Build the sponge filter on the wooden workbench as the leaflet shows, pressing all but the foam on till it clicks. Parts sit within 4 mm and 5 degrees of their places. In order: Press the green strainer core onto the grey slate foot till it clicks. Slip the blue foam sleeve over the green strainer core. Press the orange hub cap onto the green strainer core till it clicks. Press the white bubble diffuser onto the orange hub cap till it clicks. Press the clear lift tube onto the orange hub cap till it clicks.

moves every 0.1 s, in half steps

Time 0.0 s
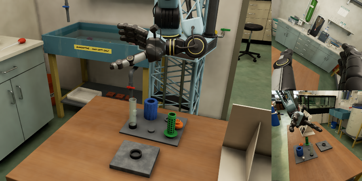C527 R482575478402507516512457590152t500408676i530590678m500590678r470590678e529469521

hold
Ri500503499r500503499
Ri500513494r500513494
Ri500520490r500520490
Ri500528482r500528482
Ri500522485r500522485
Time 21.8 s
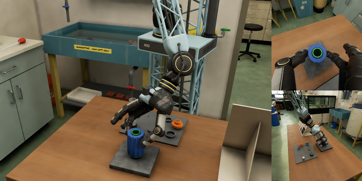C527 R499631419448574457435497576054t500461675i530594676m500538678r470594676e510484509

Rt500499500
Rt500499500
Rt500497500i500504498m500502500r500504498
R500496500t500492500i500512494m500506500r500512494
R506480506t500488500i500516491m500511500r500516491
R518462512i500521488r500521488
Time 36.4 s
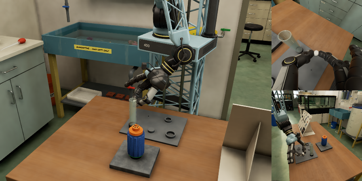C527 R499633485433574487477496597010t500480674i530608669m500513676r470607670e516474517

R501396498500494500500i500492505r500492505e517418601
R500394484500492500500i500492505r500492505
R500398463500492500500i500491504r500493503
R500416434500486500500
R500438413500478500500
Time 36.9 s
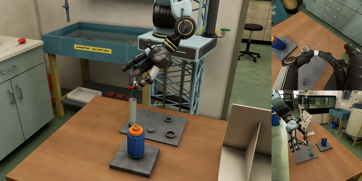C527 R499608476435574481468496595010t500480674i530596675m500513676r470597675e521457541

R500464397500474500500i500498501r500497501
R502482389500472500500
R502496386500474500500
R502504386499474502500
R502508386497476501500
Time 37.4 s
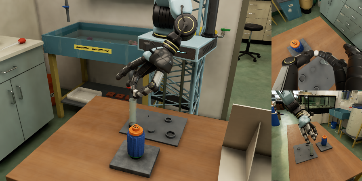C527 R499605447441574468447495585010t500480674i530594676m500513676r470595676e518460536

R503508387498476499500e474534456
R502506394498476499500
R500506402498478499500
R501508420497482501500
R502512439497486501500
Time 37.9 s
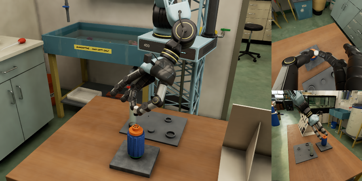C527 R499607423447574458433495574010t500480674i530594676m500513676r470595676e513468526

R502518464
R500520484
R501516498
hold
hold
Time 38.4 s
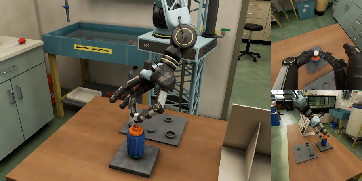C527 R499610420448573456432495573010t500480674i530594676m500513676r470595676e512471522

R500500500
hold
R498504499
R497508501498500499500
R497512501
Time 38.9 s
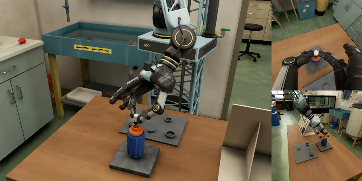C527 R499611419448573456432496573010t500480674i530594676m500513676r470595676e512472522

R499512502
R499512502
R499512502
R499512502
R500512500
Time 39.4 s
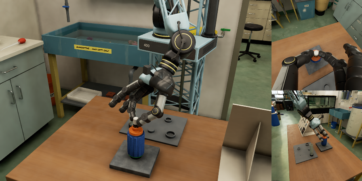C527 R499614420448573456432496573010t500480674i530594676m500513676r470595676e512473520

R500512500
R500512500
R500516500
R500500500
hold
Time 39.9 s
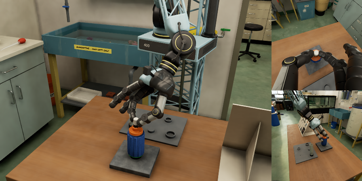C527 R499614420448573456432496573010t500480674i530594676m500514676r470595676e512474519

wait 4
R500500500t500517493m500473487
Rt500507498m500489496
Rt500499500m500500501
Rm500501500
Rt500499500
Rm500500499
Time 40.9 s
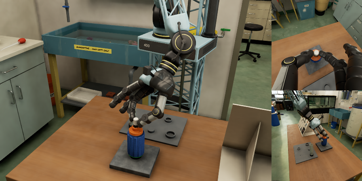C527 R499615420448573456432496573014t500479675i530594676m500516677r470595676e512473519

Rt500498499m500502499
R500496500t500492500i500509496m500508500r500509496
R501480503t500486501i500517491m500515501r500519490
R505460507500502500500t500485501i500517491m500516501r500520489
R507450524500506500500t500486501i500516489m500514501r500518488
